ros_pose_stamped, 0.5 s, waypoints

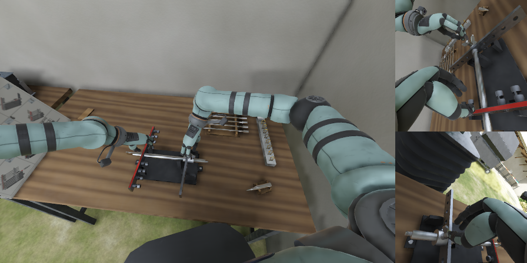R 419 -89 140, 0 1 -100, -62 78 0, 15, tips 14 27 104, 18 55 105, 3 54 105. L 480 84 136, 21 -1 -98, -15 99 -4, 26, tips 12 -20 104, 18 -59 105, 3 -59 105. Base. Camera 98 -21 647, 62 -17 -77, -25 -97 1
right_pose: {position: {x: 0.4191, y: -0.0888, z: 0.1403}, orientation: {x: -0.330, y: 0.944, z: 0.002, w: 0.002}}
right_gripper: {position: 0.0146}
right_thumb: {thumb_x: 0.0145, thumb_y: 0.0270, thumb_z: 0.1039}
right_index: {index_x: 0.0182, index_y: 0.0545, index_z: 0.1050}
right_middle: {middle_x: 0.0033, middle_y: 0.0541, middle_z: 0.1053}
left_pose: {position: {x: 0.4803, y: 0.0842, z: 0.1362}, orientation: {x: -0.075, y: 0.992, z: -0.011, w: 0.106}}
left_gripper: {position: 0.0258}
left_thumb: {thumb_x: 0.0123, thumb_y: -0.0205, thumb_z: 0.1043}
left_index: {index_x: 0.0178, index_y: -0.0590, index_z: 0.1051}
left_middle: {middle_x: 0.0033, middle_y: -0.0589, middle_z: 0.1052}
base: {forward: 0.0000, left: 0.0000, turn_left: 0.000}

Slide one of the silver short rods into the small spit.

right_pose: {position: {x: 0.4228, y: -0.0894, z: 0.1406}, orientation: {x: -0.797, y: 0.605, z: 0.000, w: 0.001}}
right_gripper: {position: 0.0169}
right_thumb: {thumb_x: 0.0136, thumb_y: 0.0254, thumb_z: 0.1040}
right_index: {index_x: 0.0182, index_y: 0.0546, index_z: 0.1050}
right_middle: {middle_x: 0.0034, middle_y: 0.0540, middle_z: 0.1054}
left_pose: {position: {x: 0.4801, y: 0.0845, z: 0.1358}, orientation: {x: -0.080, y: 0.991, z: -0.013, w: 0.107}}
left_gripper: {position: 0.0261}
left_thumb: {thumb_x: 0.0124, thumb_y: -0.0212, thumb_z: 0.1043}
left_middle: {middle_x: 0.0033, middle_y: -0.0595, middle_z: 0.1051}
base: {forward: 0.0002, left: -0.0001, turn_left: 0.000}
